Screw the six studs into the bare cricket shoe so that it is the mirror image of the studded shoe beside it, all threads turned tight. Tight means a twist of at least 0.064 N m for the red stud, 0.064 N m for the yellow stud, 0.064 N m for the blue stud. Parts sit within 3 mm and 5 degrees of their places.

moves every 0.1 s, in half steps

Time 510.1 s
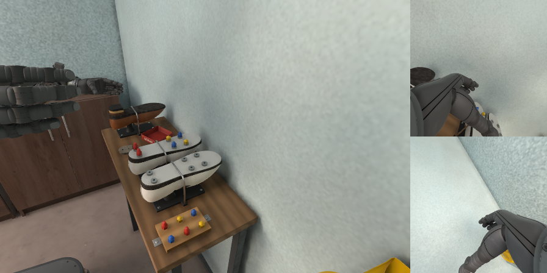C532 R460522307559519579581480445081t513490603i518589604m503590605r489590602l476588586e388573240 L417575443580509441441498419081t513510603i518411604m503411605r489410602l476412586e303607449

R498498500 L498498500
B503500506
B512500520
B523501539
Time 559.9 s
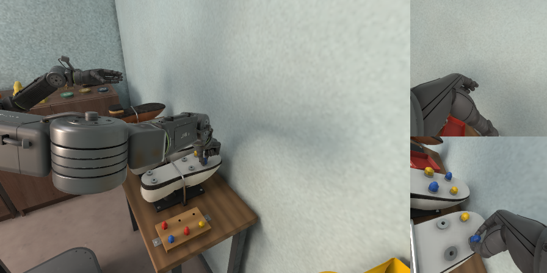C532 R504616397499600498553502585003t512528604i513552605m505537557r492534551l483533546e463548313 L409575476593509464464498407081t513510603i518411604m503411605r489410602l476412586e296608452

R498498500502634498500
R500498500502644496500m500500498r500500498l500500498e509502563
R498498500502650496500
R498498500500630496500e509492597
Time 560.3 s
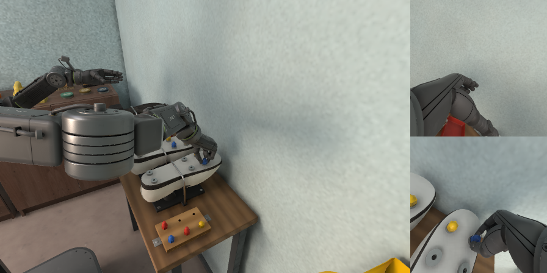C532 R504616397499600500596501527004t513528604i513552605m505537554r492533549l482533544e464548320 L409575475593509464464498407081t513510603i518411604m503411605r489410602l476412586e296608452

R498498500498602496500t502513495i503485494m500500499r500501499l500501499e503484589 Le500496502
R498498498498566498500t501506498i501493498e501478570
R498498498498540498500t501500500i500501500m500500501r500500501l500500501
Rt500499500i499502500m500500501r500499501l500499501
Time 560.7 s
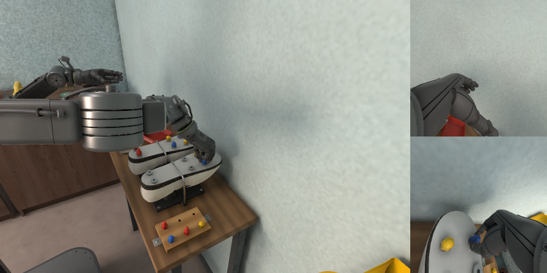C532 R504616397500600500598500481005t512527604i513552605m505537554r492534548l482534544e465545331 L409575476593509464464498407081t513510603i518411604m503411605r489410602l476412586e296607452

Rt500499500i499502500
R498498498t501498500i500502500e499494510
R498498498500502502500t501497500i500504500
Ri500503500
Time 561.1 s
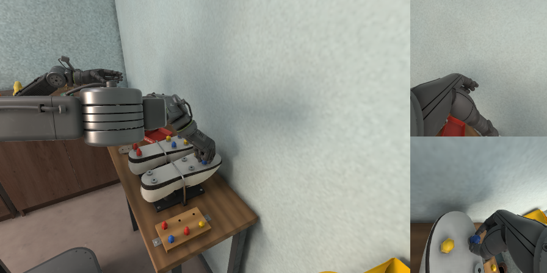C532 R504616397500600500597500477009t513525604i513555605m505537555r492533549l482533545e464544333 L409575475593509464464498407081t513510603i518411604m503411605r489410602l476412586e296607452

Rt500497500m500500502r500500502l500500501
R498498498500500500500m500500505r500500503l500500503
R498498498500486500500t500498500m500500505
R498500498500444500500m500500502l501499502
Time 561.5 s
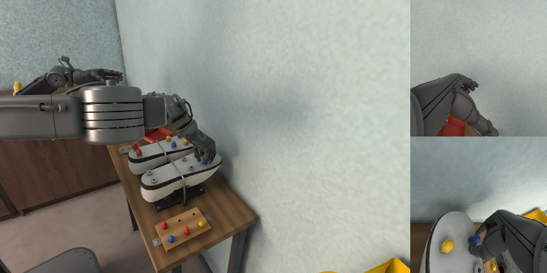C532 R504616397500600500598500478012t513522604i513558605m505536559r492533552l482533547e464544333 L409575476593509464464498407081t513510603i518411604m503411605r489410602l476412586e296607452

R498500498500402500500m500500502r499501503l500500503e499490430
R498500498500368500500m500500502r499500502l500500501
R498498496500358500500m500500503l500500501
R496498498502364500500r500500502l500500501
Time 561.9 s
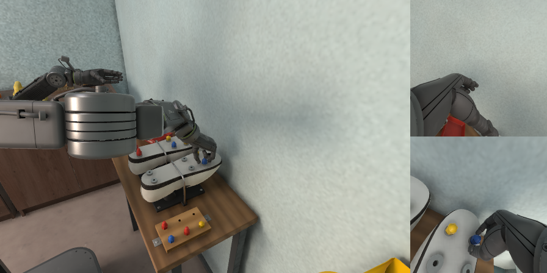C532 R504617397499600498593502537013t513521604i513558605m505536561r491533554l482532549e464543321 L409575475593509464464498407081t513510603i518411604m503411605r489410602l476412586e296607452

R498496498502374500500
R500496498504384500500
R502494500504390498500
R504494502504392498500e500560496 Le504500500
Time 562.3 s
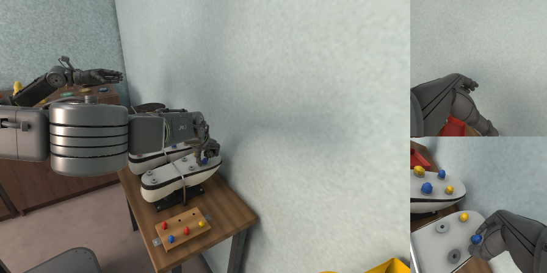C532 R504617397499600497556503583013t513521604i513558605m505536562r492533556l482532550e463544315 L409575475593509464464498407081t513510603i518411604m503411605r489410602l476412586e296607452

R504494500504384498500
R500496498504370500500i500499500
R496496500506384500500t500504500i500495500
R494496504506414502500
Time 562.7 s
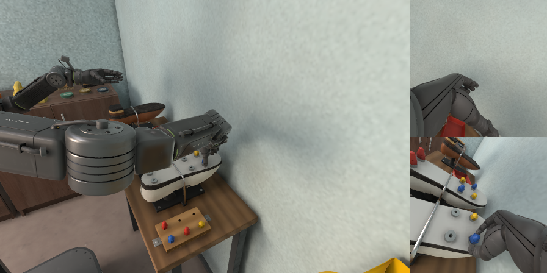C532 R505616397500600498487502599012t513522604i513557605m505536562r492534556l482532550e464555320 L409575475593509464464498407081t513510603i518411604m503411605r489410602l476412586e296607452

R494498502504448500500i500495500
R496498500502472500500t499503500i500495500
R496498498500482500500t499503500
R498498498500488500500t500501500i500498499
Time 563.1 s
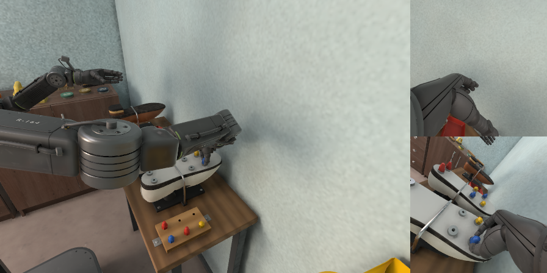C532 R504616397500600500464500593007t512525604i513552606m505536562r492534556l482532550e464557325 L409575475593509464464498407081t513510603i518411604m503411605r489410602l476412586e296607452

R498500500498524498500t501507498i501491497m500500499r500500498l501501499
R500500498498572498500t502513496i503485494m500500497l501500498
R498500498498608498500t502516494i503483493r500500497e494460419
R498498496502622498500t502517494i503483493m500500497l501500498
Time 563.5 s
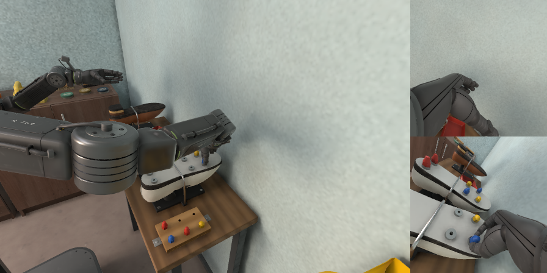C532 R504616397500600498482502598005t513526604i513551605m505537560r492534554l482533549e464555319 L409575476593509464464498407081t513510603i518411604m503411605r489410602l476412586e296607452

R496498498504620500500m500500497r500500498l501500498
R496498498504616500500t501515495r500500498
R494498498504612500500m500500497r500500498l500500498e501476492
R496498498502616498500
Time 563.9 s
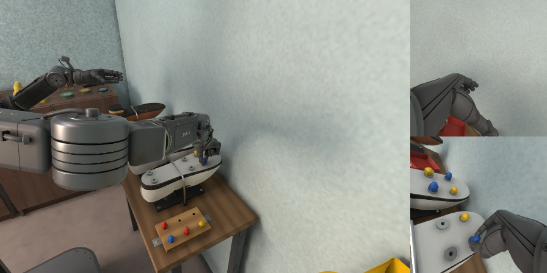C532 R504616397499600498552502585004t512528604i513551605m505537557r492533551l483533546e463547313 L409575476593509464464498407081t513510603i518411604m503411605r489410602l476412586e296607452

R496498498502628496500m500500498r500500498l500500498
R498498500502642496500m500500498r500500498e507506561
R498498500502650496500e511498589
R498498500500636496500e508488603
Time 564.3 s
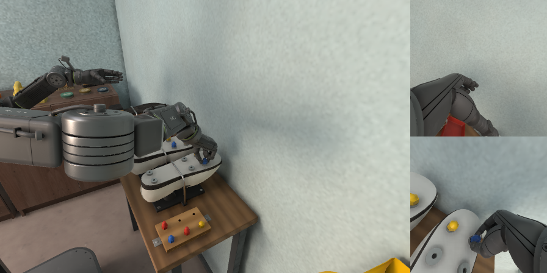C532 R504616397498600500596502529004t512528604i513552605m506537554r492533549l482533544e464548320 L409575475593509464464498407081t513510603i518411604m503411605r489410602l476412586e296607452

R498498498498604496500m500501499r500501499l500501499e503480590 Le500494500
R498498498498568496500t501508498i501490497e501478570 Le500496504
R498498498498540498500t500501500i500499500m500500501r500500501l500500501
R498498498500516498500t500499500i500501500m500499501r500499501l500499501e498484524
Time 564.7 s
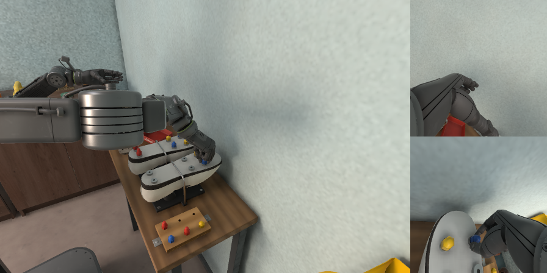C532 R504616397500600500598500481005t512527604i513552605m506538553r492534549l482534544e465545332 L409575476593509464464498407081t513510603i518411604m503411605r489410602l476412586e296607452

R498498498500490500500t500499500i500502500
R498498498500454500500t500498500i500502500
R498498498500412500500t500498500i500502500
R498498498500378500500t500497500i500503500e496492415
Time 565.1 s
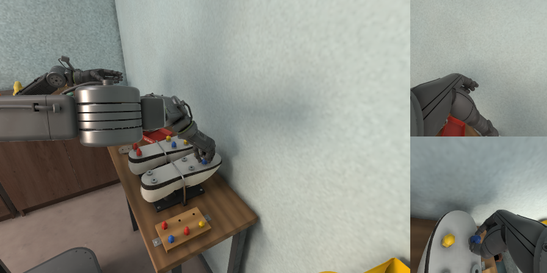C532 R504616397500600500600500499008t512525604i513555606m506537554r492533550l482533545e464543328 L409575476593509464464498407081t513510603i518411604m503411605r489410602l476412586e296607452

R498500496500358500500t500497500m500500502r500500501l500500501
R496498496500356500500t501497500m500500505r500500502
R498498498502368500500m500500505r500501504l500501503
R500496498504382498500m500500505l500500503
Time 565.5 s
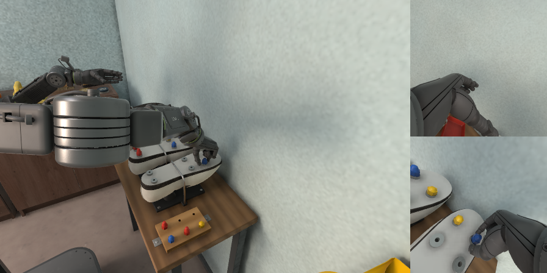C532 R504617397499600498573503568012t513522604i513558605m506536558r492533552l482533546e463542317 L409575475593509464464498407081t513510603i518411604m503411605r489410602l476412586e296607452

R504494500504390498500t500499501m500500504r500501503e500542480
R504494500504390498500m500500502r500500502l500500503e498572494
R502494500504386500500t500501500i500497500m500500502 Le504504498
R500496498504376500500t500506500i500495500
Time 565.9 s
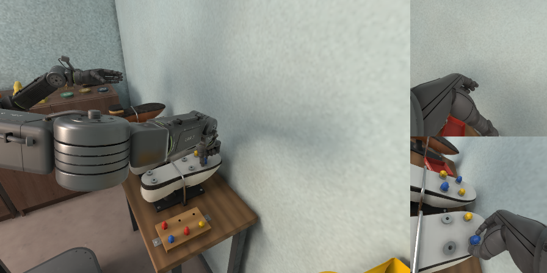C532 R504616397500600497521503598013t513521605i513557606m506536562r492534555l482533550e463550315 L409575476593509464464498407081t513510603i518411604m503411605r489410602l476412586e296607452

R496498500504372500500i500494500
R494496502506396500500t500505500i500499500
R494498502504432500500t500501499i500496499
R496498500502464500500t500506498i501492498m500500499l501500499
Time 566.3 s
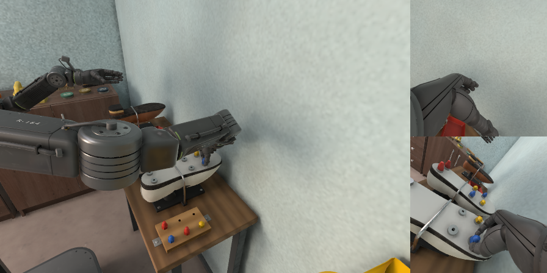C532 R504616397500600500463500593007t513526605i513554606m506536563r492533555l482533550e464558325 L409575476593509464464498407081t513510603i518411604m503411605r489410602l476412586e296607452

R496498500500486500500t501513495i502486495m500500497r499500498l501500498
R498498500500532500500t501517494i503483493
R498498498498582500500i503484494m500500497r500500497l500500498e499474432
R498498498498616498500t502517494m500500497l500500498
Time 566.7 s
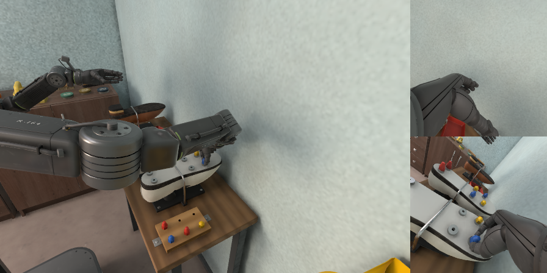C532 R504617397500600499472501596004t513527604i513551605m506536560r492533553l482533548e464557323 L409575476593509464464498407081t513510603i518411604m503411605r489410602l476412586e296607452

R496498496500626498500r500500498
R496498498504624498500i502484494m500500497r500500498l501500498
R496498500504618498500r500500498
R496498500504614500500
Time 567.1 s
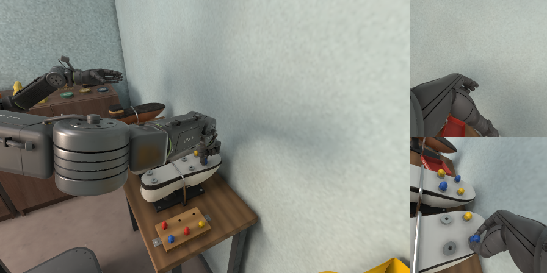C532 R504617397500600498539502592003t513528604i513552605m506536556r492533551l483533546e463549313 L409575476593509464464498407081t513510603i518411604m503411605r489410602l476412586e296607452

R496498500504620498500t502515495m500500497r500500498l500500498
R498498500502634498500
R498498500502646496500e509506563
R500498500500650494500e509504589
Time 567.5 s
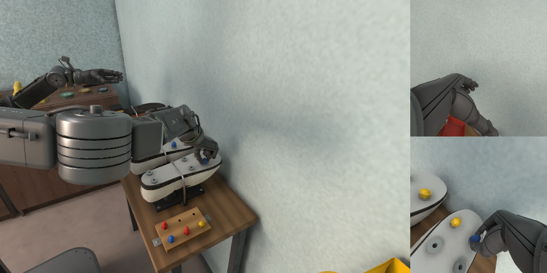C532 R504617397498600499589502546003t513529604i513552605m506536554r492533549l482533544e464547317 L409575475593509464464498407081t513510603i518411604m503411605r489410602l476412586e296607452

R498498500500630494500m500501499r500501499l500501499e509494595
R498498498498600496500t502513495i503484494e503484587 Le502498502
R498498498498566498500t501506498i501493498
R498498498498540498500t500501500i500501500m500499501r500499501l500499501e498482546 Le502500504
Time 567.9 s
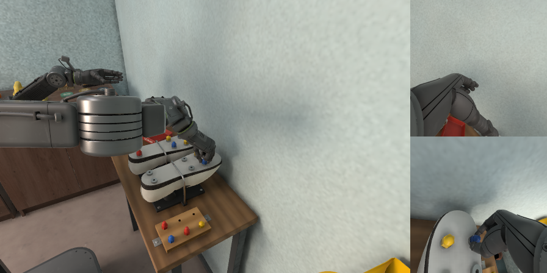C532 R504617397500600500599500486004t513528604i513552605m506537553r492534548l482534543e465546330 L409575476593509464464498407081t513510603i518411604m503411605r489410602l476412586e296607452

Rt500499500
Rt500499500i500502500
Rt500498500i500502500
R498498498t501496500i500504500
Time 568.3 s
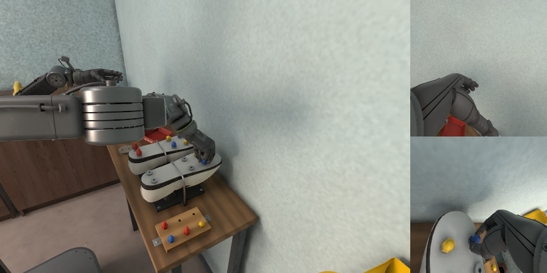C532 R504616397500600500597500477007t512526604i513555605m506536554r492533549l482533544e464544333 L409575476593509464464498407081t513510603i518411604m503411605r489410602l476412586e296607452

hold
Rt500497500m500500503r500500501l500500501
R498498498500488500500t500498500m500500505r500501504l501499502
R498498498500452500500m499500505l500500504
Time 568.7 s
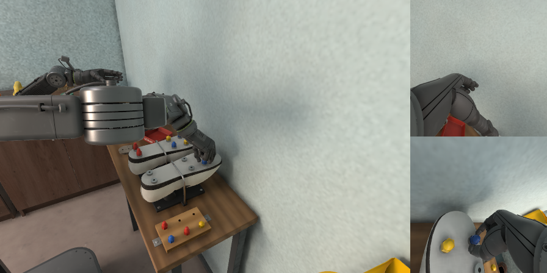C532 R504616397500600500597500477012t513523604i513558605m506536555r492533549l482533545e464544333 L409575476593509464464498407081t513510603i518411604m503411605r489410602l476412586e296607452

R500498498500414500500t500499500m499500505r500500503e499490434
R498498498500384500500m499500504l500500502
R498498498500372500500t500499500m500500502r499500502l500500501
R496500498500366502500m500501502l500500502e492492427
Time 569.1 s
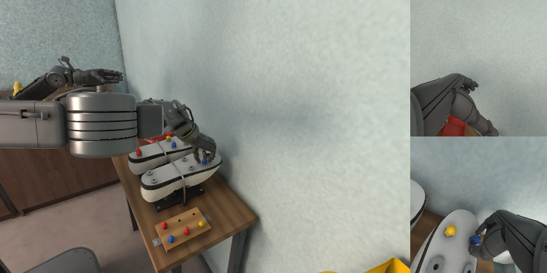C532 R504617397500600499595501530013t513521604i513558605m505536561r492533553l482532548e464543322 L409575475593509464464498407081t513510603i518411604m503411605r489410602l476412586e296608452

R498498498502368502500
R500496498504374500500r500500501
R502496500504384498500
R504494500504386498500e499564490 Le502500502
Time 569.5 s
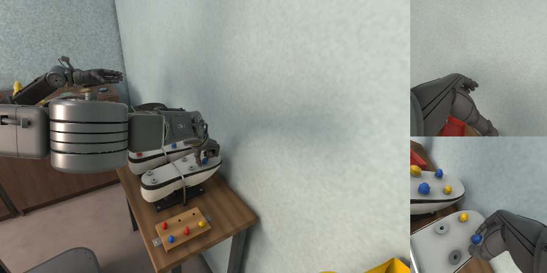C532 R504617397498600498559503580014t513521604i513558605m505537562r491533555l482533550e463543315 L409575475593509464464498407081t513510603i518411604m503411605r489410602l476412586e296607452

R502494500504382498500
R500496498504374500500
R498496500506368500500
R496496502506392502500
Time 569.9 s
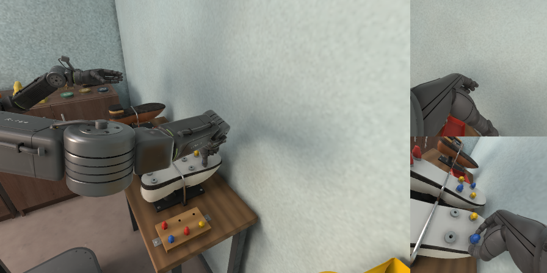C532 R505617396500600497499503600014t513521604i513558605m505537562r492533555l482533550e464555319 L409575475593509464464498407081t513510603i518411604m503411605r489410602l476412586e296607452

R494496504506430500500
hold
hold
Rt500504501i500495500
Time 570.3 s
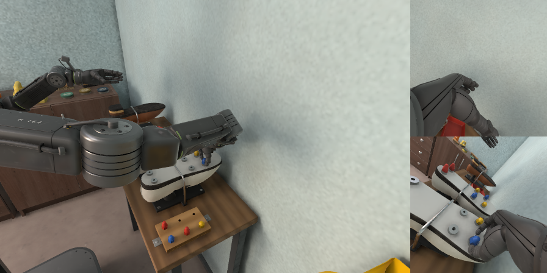C532 R504616397500600500461500592014t513521604i513558605m505537562r492533555l482533550e464558326 L409575476593509464464498407081t513510603i518411604m503411605r489410602l476412586e296607452

hold
Rt500504500i500495500
Rt500506500i500495500
Rt500506500i500495500
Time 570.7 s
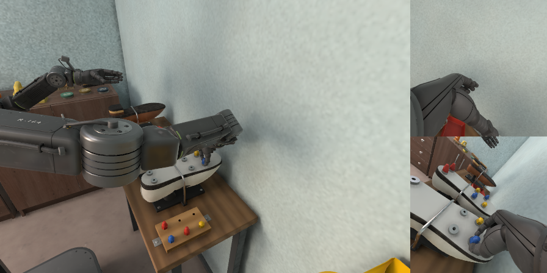C532 R504616397500600500460500592007t513525605i513553606m505537562r492533555l482533550e464558326 L409575476593509464464498407081t513510603i518411604m503411605r489410602l476412586e296607452

Rt500500499i500494500
Rt500507498i501493498
Rt501518493i503482492m500500497r500501498l501500498
Rt503529488i505474486r500500497
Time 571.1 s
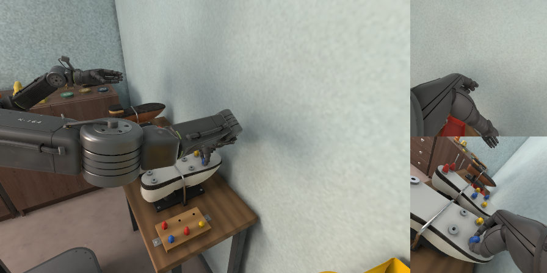C532 R504616397500600500461500592005t513526604i513550605m505537561r492534554l482533549e464558326 L409575476593509464464498407081t513510603i518411604m503411605r489410602l476412586e296607452

Rt504530486i506473485
R498498498500526500500m500500497r500500498l501500498
R498498498498566500500r500500498e498482444
R498498498498602500500m500500497r500500498l501500498
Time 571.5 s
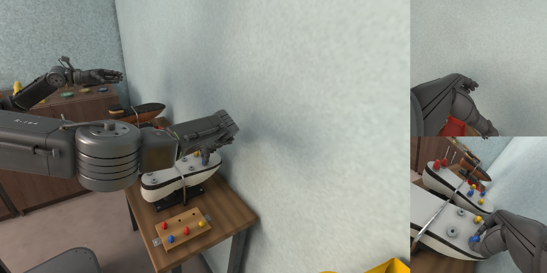C532 R504616397501600499478501598004t513527604i513550605m505537558r492533552l483533547e464557323 L409575476593509464464498407081t513510603i518411604m503411605r489410602l476412586e296607452

R498500496500620500500m500500497r500500498l500500498e495450429
R498498498502624500500
R496500498504620500500t503528487m500500498r500500498l500500498
R496500498504616500500m500500498r500501498e499470490 Le502498500
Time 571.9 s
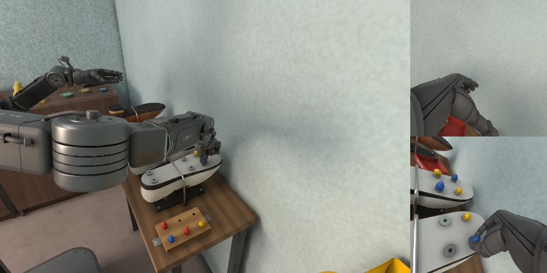C532 R504617397499600498544502590003t513528604i513551605m505537555r492533549l482533545e463548314 L409575476593509464464498407081t513510603i518411604m503411605r489410602l476412586e296607452

R496500498504620498500
R498498498502626498500
R498498498500634496500t505526488m500501498r500501499l500501499
R500498498500632496500e510502575
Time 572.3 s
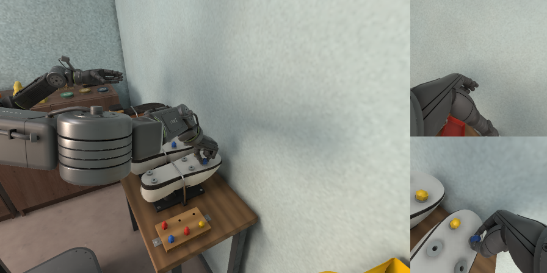C532 R504617397498600499586502551003t511529604i513552605m505538554r492534548l482533544e464548316 L409575476593509464464498407081t513510603i518411604m503411605r489410602l476412586e296607452

R498498498500616496500
R498498496498598496500e506488579
R496498496498586498500r499501499l500501499e502478580 Le504504498
R496498494498580498500e498468582
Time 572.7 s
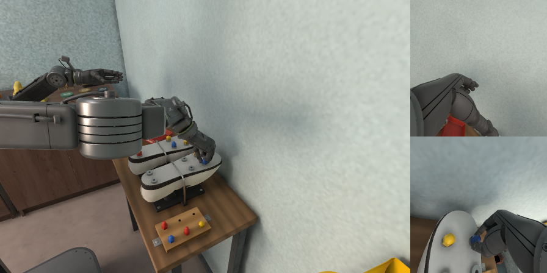C532 R504617397500600501599500489003t509529604i513551605m505538552r492535547l482534543e465547328 L409575476593509464464498407081t513510603i518411604m503411605r489410602l476412586e296607452

R497498492498578500500t508526488e494464584
R495498492498578500500e489466585
R495498492498578500500e485470587
R493498491498574500500t510526488r500501500e481470589
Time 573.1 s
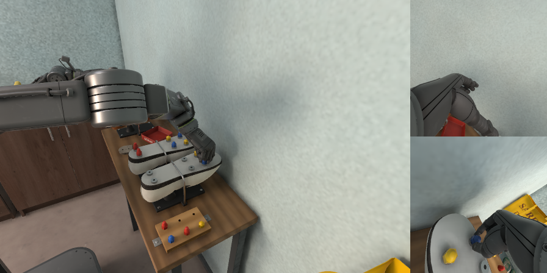C532 R504617397500600501586500449003t507529603i514551605m505538552r491536547l482535543e463541340 L409575476593509464464498407081t513510603i518411604m503411605r489410602l476412586e296608452

R493498491498554500500e483476567
R493498491498534500500t510519493i503480491e487484545
R493498491498518502500t504505499i500494498r500499500
R493498491498512502500t502499500i500501500r500499500
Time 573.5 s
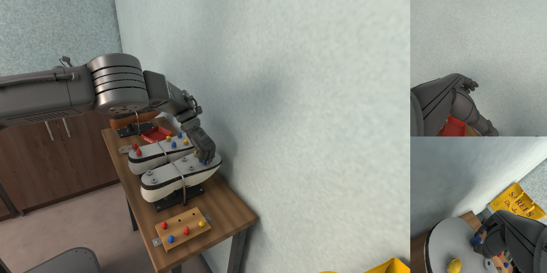C532 R505617398501600501576500434003t504528603i513550605m505538552r491536547l482535542e461537349 L409575476593509464464497407081t513510603i518411604m503411605r489410602l476412586e296608452

Rt503499500i501502500
Rt503499500i500503500
Rt502498500i500501500
Rt502493500i500506500m500499502r500500501l500500501
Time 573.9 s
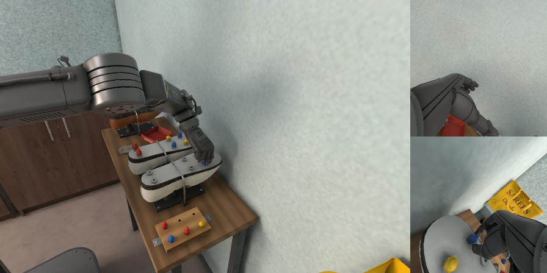C532 R504616396500600500573500432007t507526603i514554605m505538552r491535547l482535542e461538349 L409575475593509464464498407081t513510603i518411604m503411605r489410602l476412586e296608452

R500500502t503492501i499506500m500499505r500499503l500499504
Rt504494501r500499506l500499503
Ri499502500m500500505l501499505
Rt502499500i499501500m500500505
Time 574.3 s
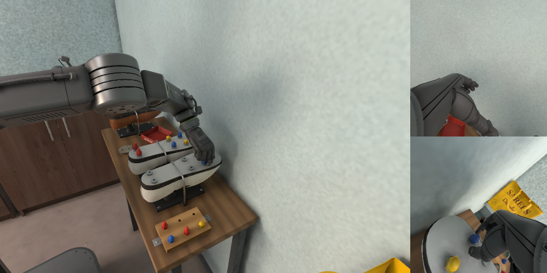C532 R504616397500600500573500432016t511519604i513559605m505537558r492534552l482533547e461538350 L409575476593509464464498407081t513510603i518411604m503411605r489410602l476412586e296608452

R498498496r500500502l501499503
Rt501500500m500499503r500500502
Rm500500501l500500501
R498498498m500500501l500500501
Rr500500501
Rm500500501
hold
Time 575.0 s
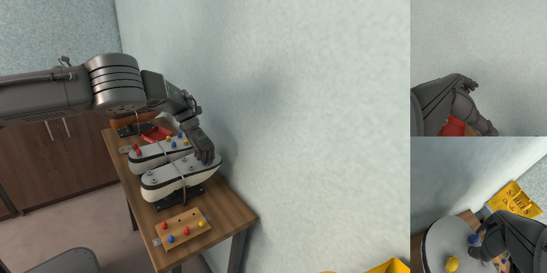C532 R504616397500600500573500432016t512519604i513560605m505537562r492534555l482533550e461538350 L409575476593509464464498407081t513510603i518411604m503411605r489410602l476412586e296608452

R498486498e498490502
R498464498500498500500e496472502
R493444481500486500500e498448474
R481432454500466500500e501430428
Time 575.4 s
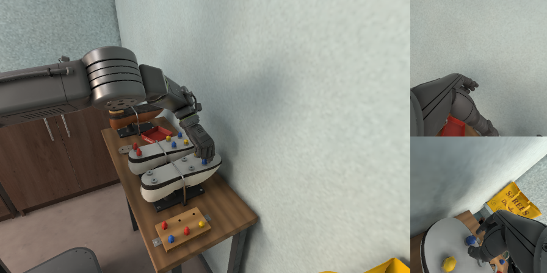C532 R504614397500600500574500432016t512519604i513560605m505537562r492534555l482533550e461534349 L409575476593509464464498407081t513510603i518411604m503411605r489410602l476412586e296608452

R470440421500442500500e504428374
R456462392500420500500e499442331
R447484376500406502500e492484293
R442496371500398502500e476538259
